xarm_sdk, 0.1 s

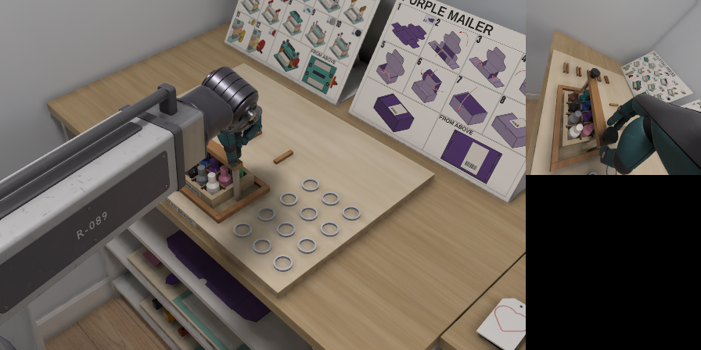R 530 371 148, 3 0 -100, 42 91 1, 34, tips 15 23 122, 24 72 123, 7 72 123, -9 31 78, -18 32 70. Base. Camera 232 -449 868, 30 68 -67, 91 -42 -3
arm.set_servo_cartesian([530.1, 371.5, 148.3, 179.5, 1.7, 155.1])
arm.set_gripper_position(311)
arm.move_thumb(15.2, 23.2, 121.8)
arm.move_index(24.2, 72.1, 123.2)
arm.move_middle(6.9, 72.4, 122.6)
arm.move_ring(-8.6, 31.3, 78.4)
arm.move_little(-17.8, 32.4, 69.6)
base.move(0.0, 0.0, 0.0)

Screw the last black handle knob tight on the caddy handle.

arm.set_servo_cartesian([531.1, 372.6, 149.1, 179.1, 1.2, 182.1])
arm.set_gripper_position(317)
arm.move_thumb(14.8, 22.4, 122.4)
arm.move_index(24.2, 72.7, 123.4)
arm.move_middle(6.8, 72.8, 121.9)
arm.move_ring(-8.4, 31.1, 77.2)
arm.move_little(-17.8, 32.4, 71.0)
base.move(0.0, -0.2, 0.0)
